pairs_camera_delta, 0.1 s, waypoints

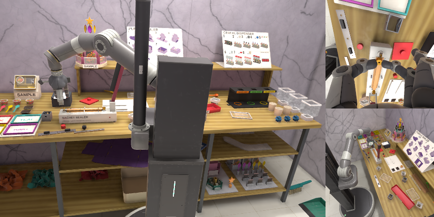R -596 -40 1507, -5 87 50, -31 -48 82, 10, tips 0 -19 158, 30 94 177, 0 14 160, -30 95 176. Base. Camera 739, 7 -91 -40

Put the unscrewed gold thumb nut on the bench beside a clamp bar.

position x=-3 y=+2 z=-15 rotation rx=-1.0 ry=-24.3 rz=-13.6 grip=-10 thumb thumb_x=+0 thumb_y=+10 thumb_z=-5 index index_x=+0 index_y=+0 index_z=+0 middle middle_x=+0 middle_y=-15 middle_z=-9 ring ring_x=+0 ring_y=+1 ring_z=+0 | base forward=+0 left=+0 turn_left=+0.1
